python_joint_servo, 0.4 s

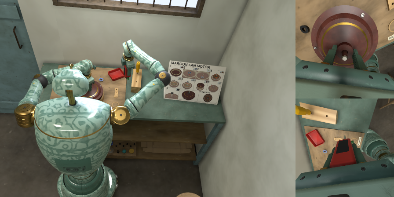R joints 132 54 -110 101 -108 115 -100, 480 -298 296, 1 0 -100, -96 -28 -1, 42. L joints 83 5 -76 85 117 -126 71, 477 -26 129, 0 0 -100, -76 -65 0, 44. Torso joints 295. Base. Camera -710 -195 1547, 60 -14 -79, -8 -99 11
right.servo_j([2.299, 0.949, -1.913, 1.769, -1.892, 1.999, -1.743])
right.gripper.move(0.042)
left.servo_j([1.443, 0.094, -1.320, 1.479, 2.036, -2.193, 1.233])
left.gripper.move(0.044)
torso.move(0.295)
base.move(0.000, 0.000, 0.000)

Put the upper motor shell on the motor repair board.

right.servo_j([2.302, 0.950, -1.912, 1.772, -1.892, 2.001, -1.742])
right.gripper.move(0.032)
left.servo_j([1.515, 0.099, -1.327, 1.491, 2.122, -2.214, 1.268])
left.gripper.move(0.034)
